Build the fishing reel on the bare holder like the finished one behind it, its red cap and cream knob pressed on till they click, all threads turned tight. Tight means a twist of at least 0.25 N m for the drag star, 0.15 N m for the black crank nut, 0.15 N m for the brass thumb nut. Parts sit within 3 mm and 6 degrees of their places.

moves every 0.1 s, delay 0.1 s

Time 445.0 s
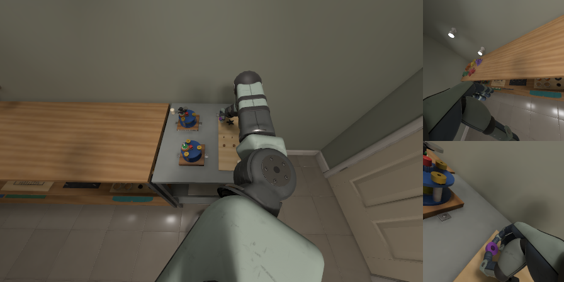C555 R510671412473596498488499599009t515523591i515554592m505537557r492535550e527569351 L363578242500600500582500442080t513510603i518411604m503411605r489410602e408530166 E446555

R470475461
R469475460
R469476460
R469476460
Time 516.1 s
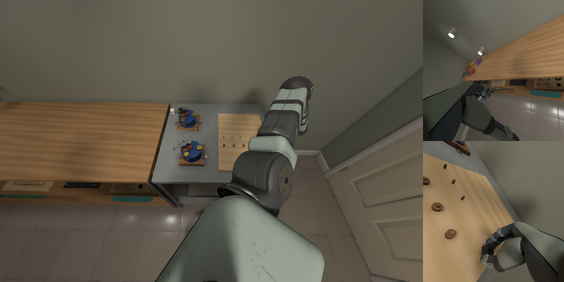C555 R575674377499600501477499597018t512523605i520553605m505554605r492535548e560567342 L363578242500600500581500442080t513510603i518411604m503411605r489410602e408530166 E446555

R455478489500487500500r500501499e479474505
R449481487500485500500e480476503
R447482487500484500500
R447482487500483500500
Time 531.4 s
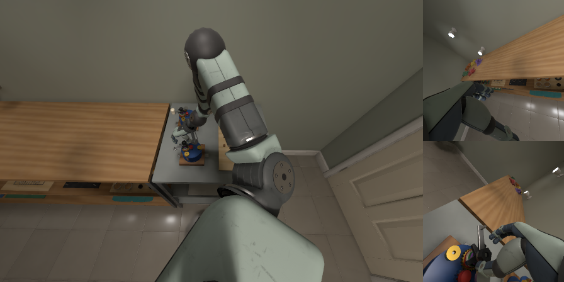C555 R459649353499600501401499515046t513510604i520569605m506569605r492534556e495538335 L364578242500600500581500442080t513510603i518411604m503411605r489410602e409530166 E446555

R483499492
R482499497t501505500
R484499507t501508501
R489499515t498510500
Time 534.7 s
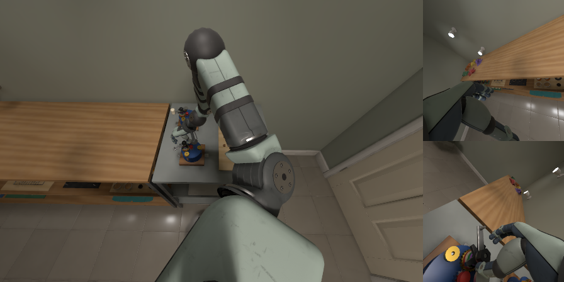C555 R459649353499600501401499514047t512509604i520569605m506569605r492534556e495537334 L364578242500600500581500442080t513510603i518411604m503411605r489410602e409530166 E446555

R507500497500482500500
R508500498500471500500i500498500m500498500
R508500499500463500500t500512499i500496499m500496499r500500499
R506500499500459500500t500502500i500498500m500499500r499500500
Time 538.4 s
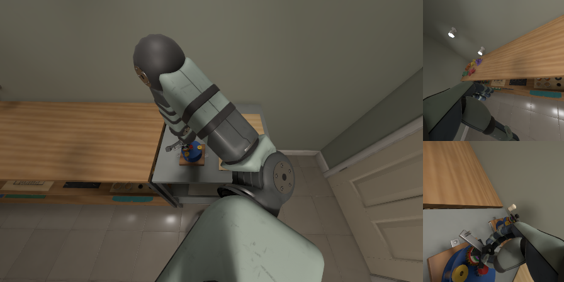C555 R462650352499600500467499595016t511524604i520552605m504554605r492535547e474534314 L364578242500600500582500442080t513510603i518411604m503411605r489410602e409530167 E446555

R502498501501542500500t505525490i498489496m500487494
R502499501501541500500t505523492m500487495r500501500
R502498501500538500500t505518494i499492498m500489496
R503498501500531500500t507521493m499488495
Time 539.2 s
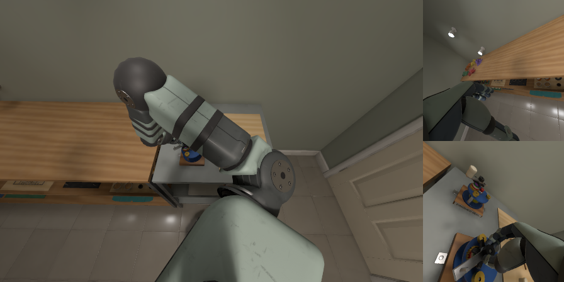C555 R462650352499600501554499584015t508525604i520550605m506555606r492537547e467540308 L364578242500600500581500442080t513510603i518411604m503411605r489410602e409530166 E446555

hold
Rt507516495i499495498m499490496
Rt501503500i500499500m500498500
Rt500499500i500501500m500501500
hold
Rt500500499i500501500m500501500
Rt500500499i500501500m500501500
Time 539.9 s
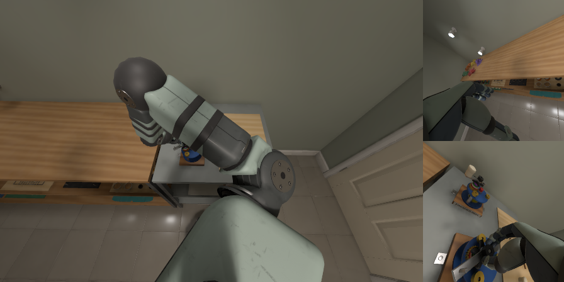C555 R462649353499600501555499584019t508522604i520552605m507557606r492537547e467540308 L364578242500600500581500442080t513510603i518411604m503411605r489410602e409530166 E446555

Rt500497500i499504500m500504500
Rt502493500i499510500m499506499r500498503
Rt504494500i499511499r500499504
Rt504497500i500506500r500499504
Rr500499505
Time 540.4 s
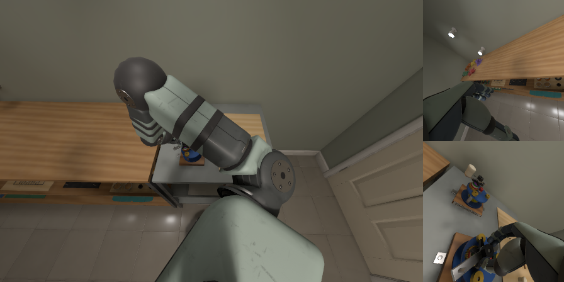C555 R462649353499600501554499584032t510517604i520561605m506562605r492535549e467540308 L364578242500600500581500442080t513510603i518411604m503411605r489410602e409530166 E446555

hold
Rm500499500r500499503
hold
Rr500500501
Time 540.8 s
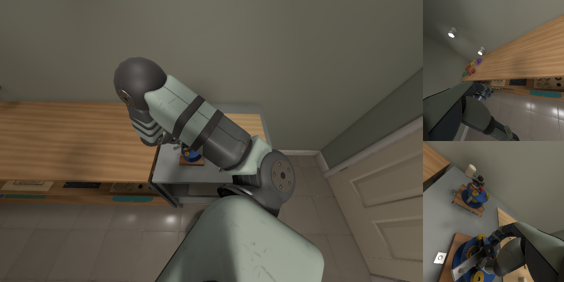C555 R462649353499600501554500584033t512516604i520563605m506562605r492534555e467540308 L364578242500600500581500442080t513510603i518411604m503411605r489410602e409530166 E446555

hold
R501499500500496500500
R502499499500486500500
R502500499500472500500
R502500500500458500500
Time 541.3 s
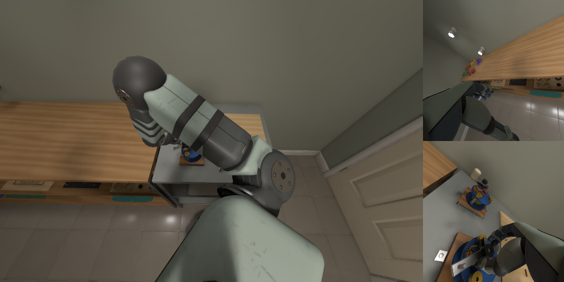C555 R462649352499600501543499590033t512516604i520563605m506562605r492534555e467539307 L364578242500600500581500442080t513510603i518411604m503411605r489410602e409530166 E446555

R501500499500451500500
R502499500500452500500
R501500500499455500500e517493520
R501500500499458500500
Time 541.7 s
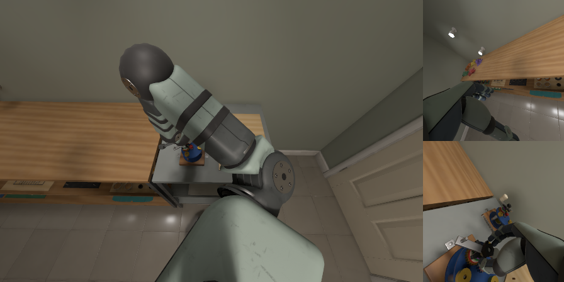C555 R462649352500600501477499597033t512516604i520563605m506562605r492534555e471535310 L364578242500600500581500442080t513510603i518411604m503411605r489410602e409530167 E446555

R501499500500460501500
R501499500500461501500
R501499500500464500500e531503532
R501499500500469500500
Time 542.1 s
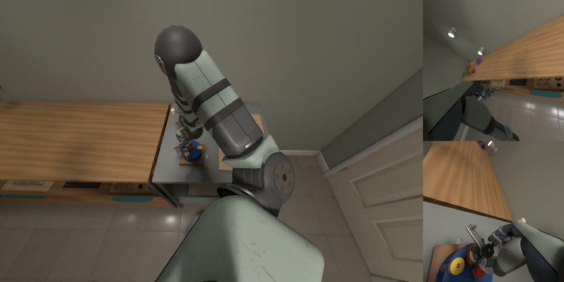C555 R462649352500600501433499575033t512516604i520563605m506562605r492534555e483533323 L364578242500600500581500442080t513510603i518411604m503411605r489410602e409530166 E446555

R500499499500479501500
hold
hold
hold
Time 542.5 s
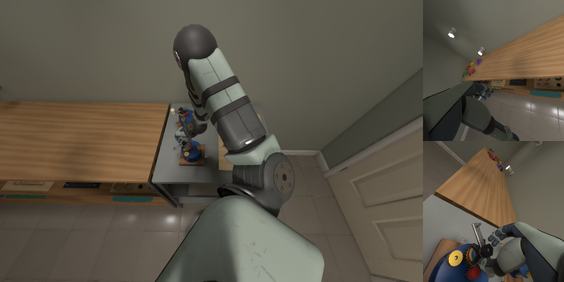C555 R462649352499600501414499551033t512516604i520563605m506562605r492534555e490535330 L364578242500600500581500442080t513510603i518411604m503411605r489410602e408530166 E446555

hold
hold
R502500500
hold
R502500499
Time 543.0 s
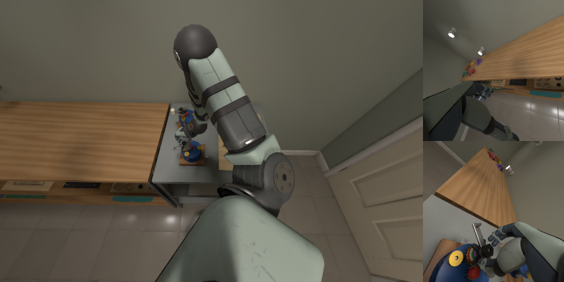C555 R462649352499600501414499551033t512516604i520563605m506562605r492534555e490535330 L364578242500600500581500442080t513510603i518411604m503411605r489410602e409530166 E446555

R501500499
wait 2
Rt500502500i500498500m500497500
Rt500505500i500494500m500494500
R501499499500501500500t500508500i500491500m500491500
Rt500510500m500495500
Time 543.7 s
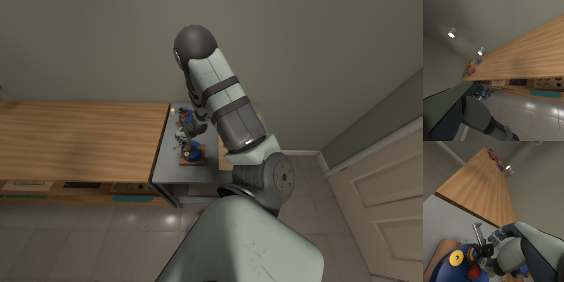C555 R462650352499600501414499551031t512517604i520561605m506560605r492534555e490535330 L364578242500600500581500442080t513510603i518411604m503411605r489410602e409530166 E446555

R500499499500501500500t500503500i500495500
R501500499500502500500i500499500m500497499
R501500499500507500500t502511497i499494498m499492497r500500498
R501500499500514500500t502517495i499493497m499490496
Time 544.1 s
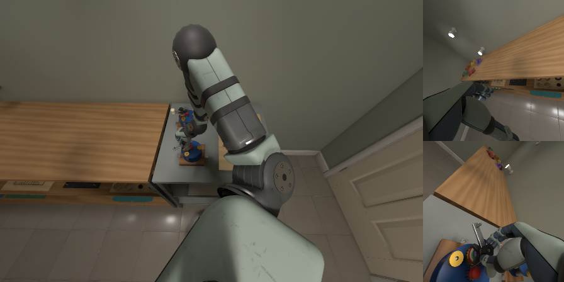C555 R462650352499600501415499553020t512522604i520554606m506555606r492534555e490535330 L364578242500600500581500442080t513510603i518411604m503411605r489410602e409530166 E446555

R501500499500523500500i499493497r500500497
R501500499500529500500t503517495i499492498m500491497
R500499500500533500500t505518495i498491498m500490497r500500498
R500499500500534500500t506520493i498490497m500489496r500500498
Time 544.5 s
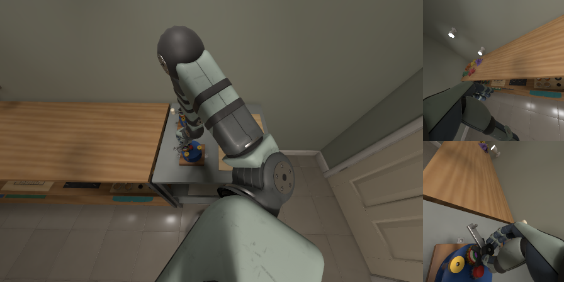C555 R462650352499600500434499575016t509524604i520553605m505554605r492534552e482534323 L364578242500600500581500442080t513510603i518411604m503411605r489410602e408530166 E446555

R500499500501534500500t509522492i498490497m499487495r500500498
R501499500501534500500t511523491m499487494r500500498
R501499500500535500500t513523492m499486494r500500498
R502499500500534500500t515523491r500501498
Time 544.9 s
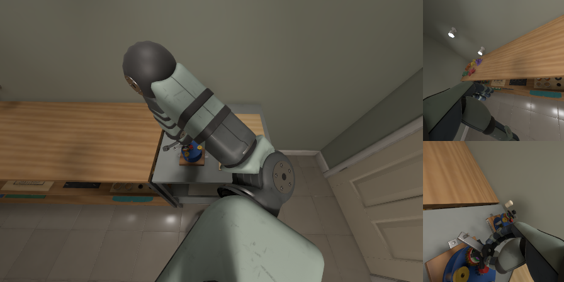C555 R462650352499600501476499597015t505525603i520551605m506554606r492534550e471535310 L364578242500600500582500442080t513510603i518411604m503411605r489410602e409530166 E446555

R502499500500528500500
R503500501500521500500m498484493
R504500501500512500500t511523491m498483492r499501499
hold
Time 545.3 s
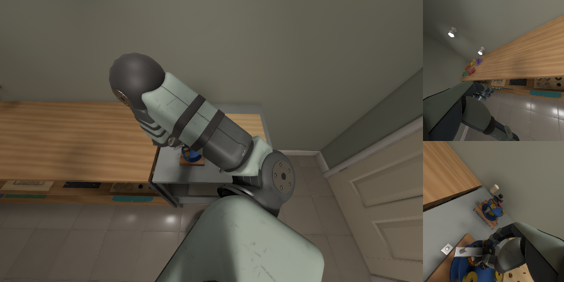C555 R462650352499600501514499599015t509525604i520550605m507556606r492535548e468537306 L364579242500600500581500442080t513510603i518411604m503411605r489410602e409530166 E446555

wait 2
Rt509518494i499495498m498487494
Rt503506498i500498499m499495498
Rt500499500i500501500m500501500
hold
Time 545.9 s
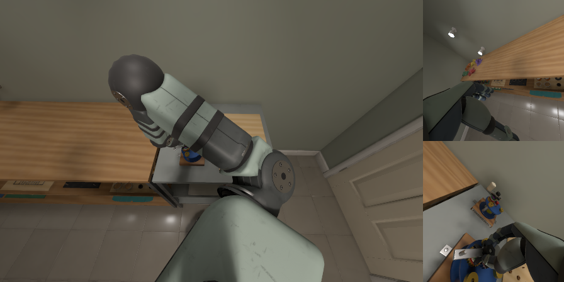C555 R461650352499600501518499598017t509524604i520550605m507556606r491536547e467538306 L364578242500600500581500442080t513510603i518411604m503411605r489410602e409530166 E446555

Ri499501500m500501500
Rt501500500m500501500
Rt500498500i499502500m500503500
Rt501494500i500508500m500505500r500499502
Rt503492500i500510500m499505499r500499504
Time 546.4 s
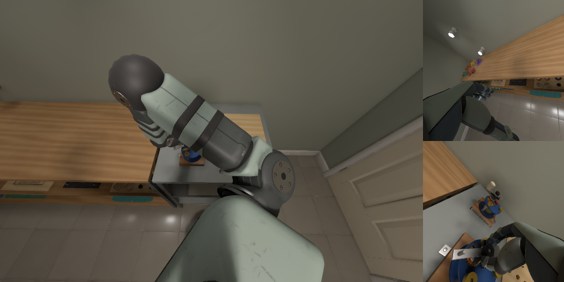C555 R462650352499600501519499598023t509521604i520554605m507559606r491536547e467538306 L364578242500600500581500442080t513510603i518411604m503411605r489410602e409530166 E446555

Rt503496500m498503499r501499504
Ri500503500r501499505
Rr500499504
R501499500m500499500r500499503
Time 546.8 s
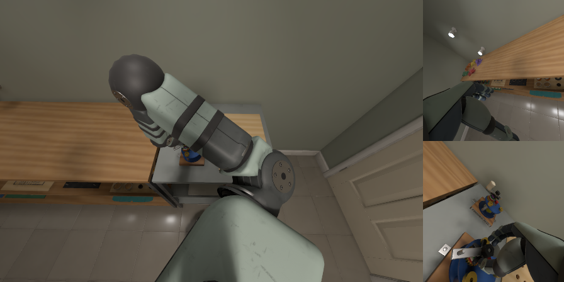C555 R462650352499600501519499598034t512516604i520563605m505563605r492534553e467538306 L364578242500600500581500442080t513510603i518411604m503411605r489410602e409530166 E446555

Rr500500502
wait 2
R502496500m500501500
R504491499500501500500
R512486498500505500500
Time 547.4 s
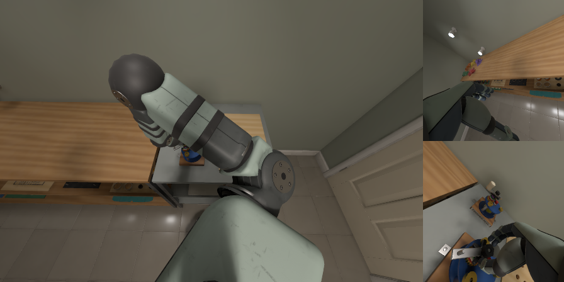C555 R462649352499600501518499598034t512516604i520563605m506562605r492534555e467537306 L364578242500600500581500442080t513510603i518411604m503411605r489410602e409530166 E446555

R523485495500510500500
R536490493500515501500
R547498491500520500500
R552505490500522500500
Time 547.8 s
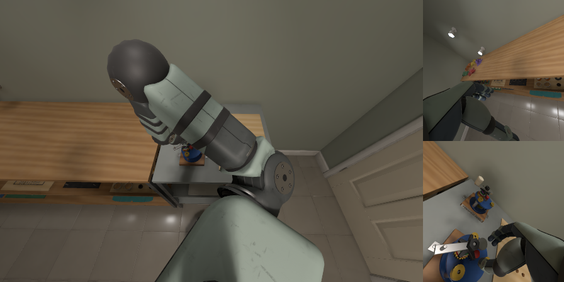C555 R470644351499600501531499595034t512516604i520563605m506563605r492534555e471532305 L364578242500600500581500442080t513510603i518411604m503411605r489410602e409530167 E446555

R553508490500523500500
R552512490500523500500
R552514490500522500500
R551517489500521500500
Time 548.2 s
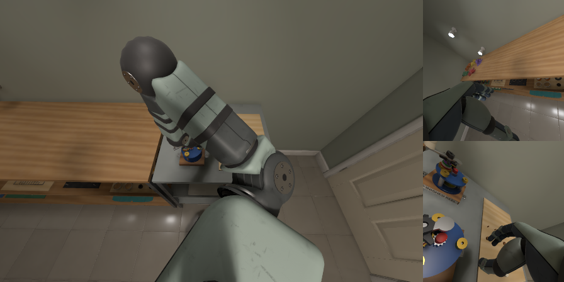C555 R492647346499600501560500580034t512516604i520563605m506563605r492534555e473534311 L364578242500600500581500442080t513510603i518411604m503411605r489410602e409530167 E446555

R550518490500522500500
R550519490500522500500
R550519490500521500500
R550519490499521500500
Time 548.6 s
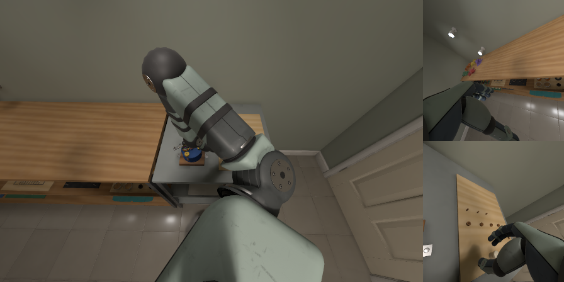C555 R512655342499600501582500557034t512516604i520563605m506563605r492534555e475542322 L364578242500600500581500442080t513510603i518411604m503411605r489410602e409530166 E446555

R548519490499521500500
R541520491500518500500
R532520493500513500500
R519516496500508500500
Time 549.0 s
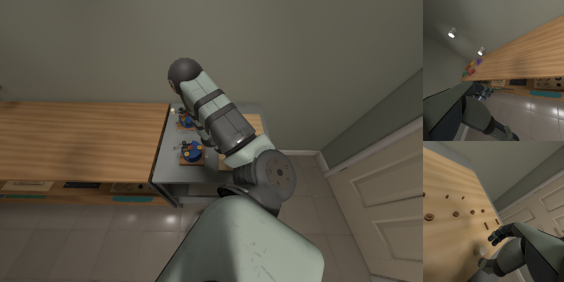C555 R531663338499600501595501531034t512516604i520563605m506563605r492534555e483553335 L364578242500600500581500442080t513510603i518411604m503411605r489410602e408530166 E446555

R508512498
R502506499
R500502499
hold
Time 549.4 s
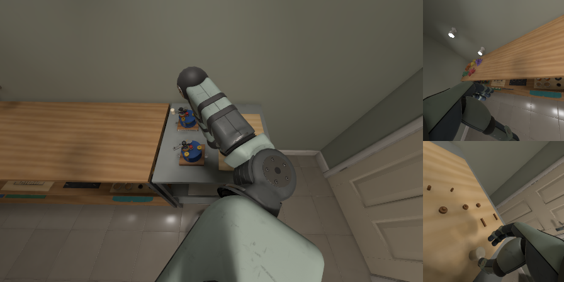C555 R536669337499600501597501524034t512516604i520563605m506563605r492534555e486560339 L364578242500600500581500442080t513510603i518411604m503411605r489410602e408530166 E446555

hold
hold
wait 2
R500499500
hold
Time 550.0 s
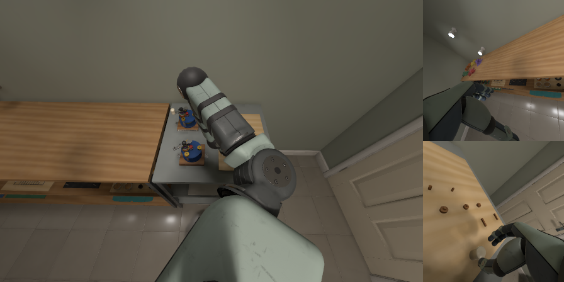C555 R536669337499600501597501524034t512516604i520563605m506563605r492534555e486560338 L364578242500600500581500442080t513510603i518411604m503411605r489410602e408530166 E446555

hold
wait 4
R500503499
R500506499
R500510500
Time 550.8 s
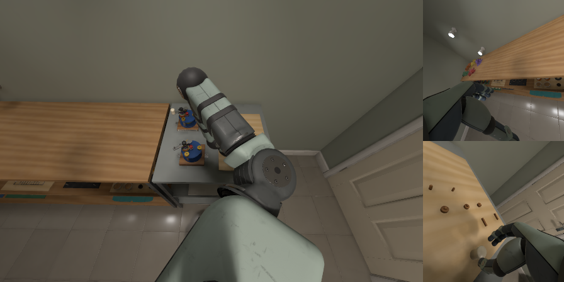C555 R536670337499600501597501524034t512516604i520563605m506563605r492534555e485560339 L364578242500600500581500442080t513510603i518411604m503411605r489410602e408530166 E446555

R501513499
R501512499
R500509499
hold
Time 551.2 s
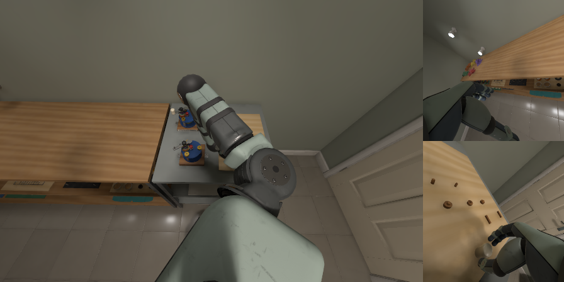C555 R536674337499600501597501524034t512516604i520563605m506563605r492534555e485565339 L364578242500600500581500442080t513510603i518411604m503411605r489410602e408530166 E446555

hold
hold
Rt500503501i500497501m500496500
Rt500504501i500496501m500495500
R501500500t500504500i500495500m500495500
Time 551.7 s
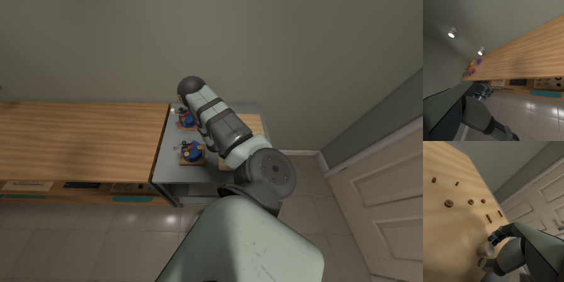C555 R535675337499600501597501524031t512517604i520561606m506561605r492534555e484566339 L364578242500600500581500442080t513510603i518411604m503411605r489410602e408530166 E446555

Rt500505500i500493500m500495500
Rt500505500i500493500m500495500
Rt500504500i500494500m500495500
Rt500502499i500497499m500499499
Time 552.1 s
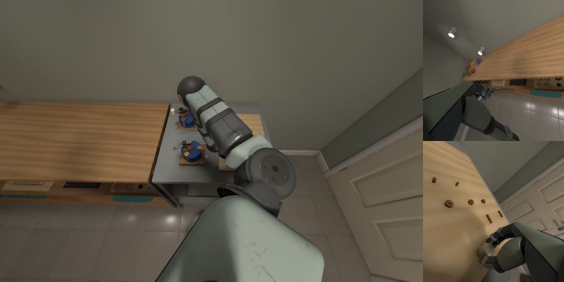C555 R535675337499600501597501524021t512521605i520555606m506555606r492534555e484566339 L364578242500600500581500442080t513510603i518411604m503411605r489410602e408530166 E446555

Rt501507498i499496498m500498498r500500499
Rt501511497i499495498m499497498r500500497
Ri499496499
Rt501509498i499495499
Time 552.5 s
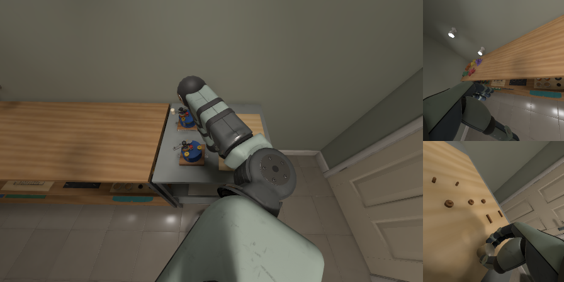C555 R535675337499600501597501524020t512522604i520554605m505555605r492534553e484566339 L364578242500600500581500442080t513510603i518411604m503411605r489410602e408530166 E446555

Rr500500498
Rr500500498
hold
Rr500500498
R501497499
R501493499
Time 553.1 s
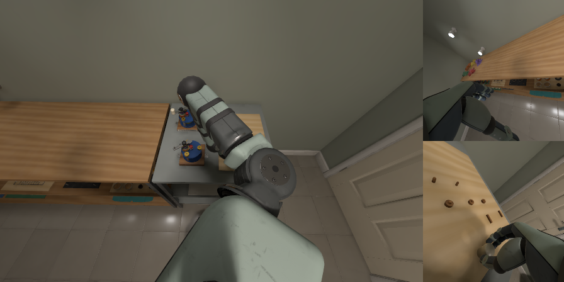C555 R535675337499600501597501524020t512522604i520554606m505555605r492534550e484566339 L364578242500600500581500442080t513510603i518411604m503411605r489410602e408530166 E446555

R497485500500499500500r500501498
R490476501500496500500
R479471501500490500500
R466471502500484500500
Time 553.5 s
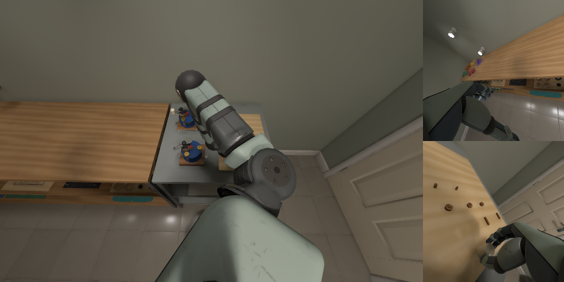C555 R534669337499600501596501527020t512522604i520554606m505555605r492535548e484560337 L364578242500600500581500442080t513510603i518411604m503411605r489410602e408530166 E446555

R457473503500481500500r500501499
R453475504501480500500
R452476504500479500500
R452476504500478500500
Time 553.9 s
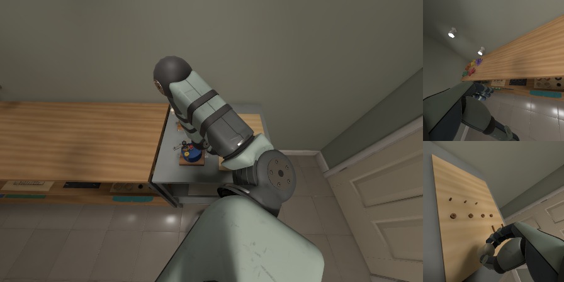C555 R517658339499600501587500550020t512522604i520554606m505555605r492536547e475546325 L364578242500600500582500442080t513510603i518411604m503411605r489410602e409530166 E446555

R453476504500478500500
R453476504500478500500
R452477505500478500500
R452477505500478501500
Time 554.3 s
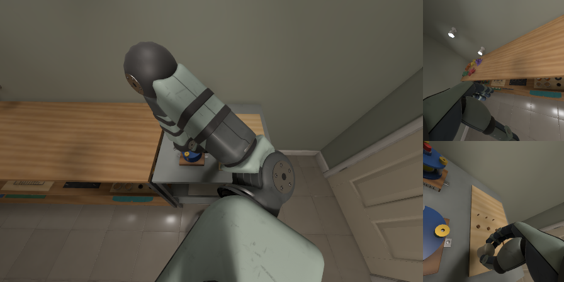C555 R497648340500600501566500575020t512522604i520554606m505555605r492536547e472534310 L364578242500600500582500442080t513510603i518411604m503411605r489410602e409530166 E446555

R452479505500478501500
R450482505500478500500
R449486504500477500500
R448490505500477500500e501497495
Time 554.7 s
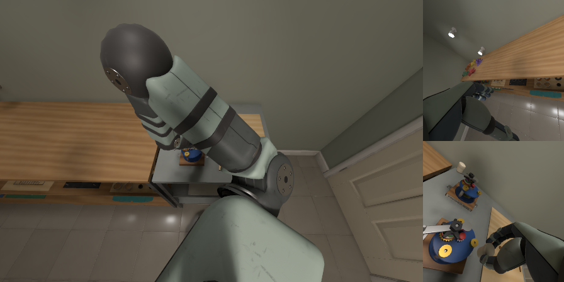C555 R476639343500600501539499592020t512522604i520554606m505555605r492536547e473526300 L364578242500600500581500442080t513510603i518411604m503411605r489410602e409530167 E446555

R452496505500478501500e501502506
R459502505500481501500e497507507
R471507503500486500500
R484508501500492500500
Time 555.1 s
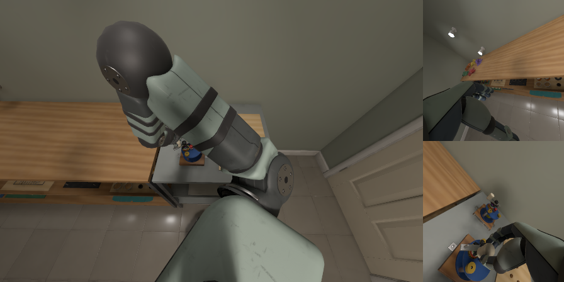C555 R455637345499600501509499600020t512522604i520554606m505555605r492536547e473526300 L364578242500600500582500442080t513510603i518411604m503411605r489410602e409530167 E446555

R495507500
R500503500500499501500
hold
hold
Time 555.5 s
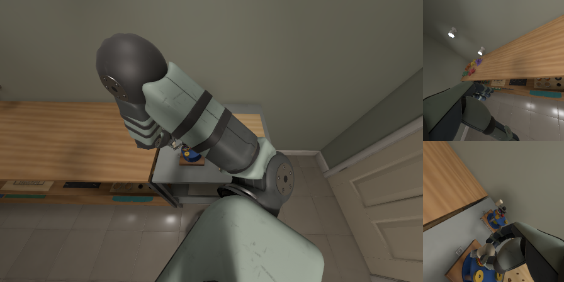C555 R451639345499600501502499600020t512522604i520554606m505555605r492536547e471529300 L364578242500600500581500442080t513510603i518411604m503411605r489410602e409530166 E446555

hold
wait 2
R503500501
hold
hold
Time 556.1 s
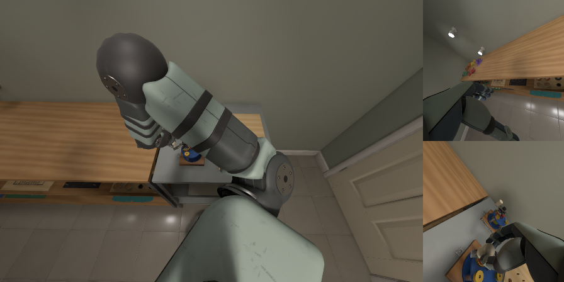C555 R451639345499600501502499600020t512522604i520554606m505555605r492536547e471529300 L364578242500600500581500442080t513510603i518411604m503411605r489410602e409530167 E446555

hold
hold
R501499500
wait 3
R501501501498500500500
R500502502496500500500
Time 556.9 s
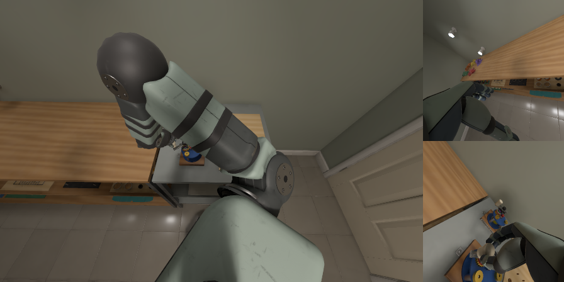C555 R451639345499600501502499600020t512522604i520554606m505555605r492536547e471529300 L364578242500600500581500442080t513510603i518411604m503411605r489410602e409530166 E446555

R501503502
R502503501
R502502500
Rt500509498i499494498m501497500
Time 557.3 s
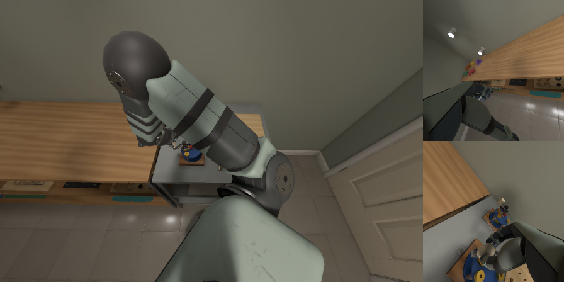C555 R451641345499600497501503600020t512522604i520554606m505555605r492536547e472529302 L364578242500600500581500442080t513510603i518411604m503411605r489410602e409530166 E446555

hold
hold
hold
hold
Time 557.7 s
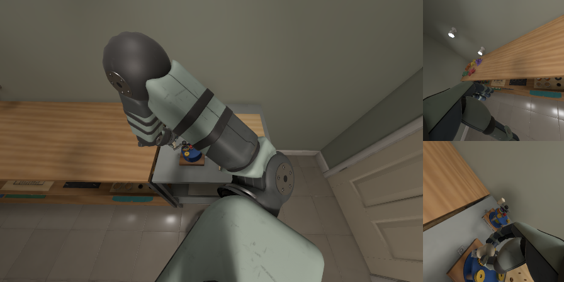C555 R451641345499600497502503600020t511522604i520553605m506555606r492536547e472529303 L364578242500600500581500442080t513510603i518411604m503411605r489410602e409530167 E446555

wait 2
R501500500501501500500
hold
R501502499
R501503500
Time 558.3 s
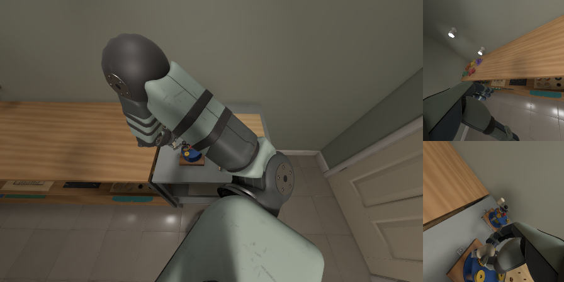C555 R451641345499600498502502600020t511522604i520553605m506555606r492536547e471530302 L364578242500600500581500442080t513510603i518411604m503411605r489410602e409530166 E446555

R501504500t502509499
R502504501
R502504500
hold
